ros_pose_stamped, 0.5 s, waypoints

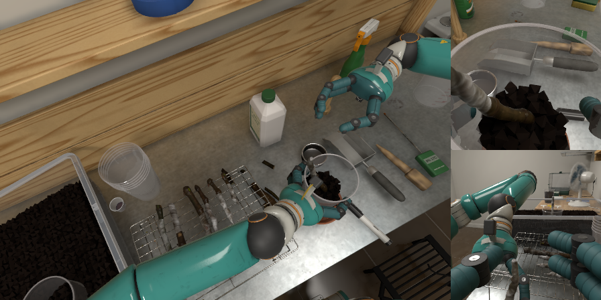R 483 -127 283, -27 96 -5, 96 27 3, 38, tips 0 -28 145, 12 27 147, -12 27 146. L 405 -90 143, 22 -83 -51, -97 -25 1, 92, tips 0 56 146, 12 -54 147, -12 -52 147. Camera 296 156 698, 47 -13 -87, -43 -90 -10
right_pose: {position: {x: 0.4828, y: -0.1275, z: 0.2833}, orientation: {x: -0.430, y: -0.585, z: -0.424, w: 0.541}}
right_gripper: {position: 0.0383}
right_thumb: {thumb_x: 0.0000, thumb_y: -0.0283, thumb_z: 0.1453}
right_index: {index_x: 0.0115, index_y: 0.0270, index_z: 0.1468}
right_middle: {middle_x: -0.0115, middle_y: 0.0272, middle_z: 0.1463}
left_pose: {position: {x: 0.4046, y: -0.0898, z: 0.1432}, orientation: {x: 0.689, y: -0.529, z: 0.391, w: 0.305}}
left_gripper: {position: 0.0918}
left_thumb: {thumb_x: 0.0000, thumb_y: 0.0560, thumb_z: 0.1460}
left_index: {index_x: 0.0115, index_y: -0.0541, index_z: 0.1474}
left_middle: {middle_x: -0.0115, middle_y: -0.0517, middle_z: 0.1466}

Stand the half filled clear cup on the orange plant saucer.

right_pose: {position: {x: 0.4964, y: -0.1863, z: 0.3216}, orientation: {x: -0.430, y: -0.585, z: -0.424, w: 0.541}}
right_gripper: {position: 0.0380}
right_thumb: {thumb_x: 0.0000, thumb_y: -0.0289, thumb_z: 0.1452}
right_index: {index_x: 0.0115, index_y: 0.0273, index_z: 0.1465}
right_middle: {middle_x: -0.0115, middle_y: 0.0265, middle_z: 0.1462}
left_pose: {position: {x: 0.4001, y: -0.0958, z: 0.1105}, orientation: {x: 0.668, y: -0.554, z: 0.378, w: 0.322}}
left_gripper: {position: 0.0769}
left_thumb: {thumb_x: 0.0000, thumb_y: 0.0454, thumb_z: 0.1468}
left_index: {index_x: 0.0115, index_y: -0.0479, index_z: 0.1480}
left_middle: {middle_x: -0.0115, middle_y: -0.0412, middle_z: 0.1465}
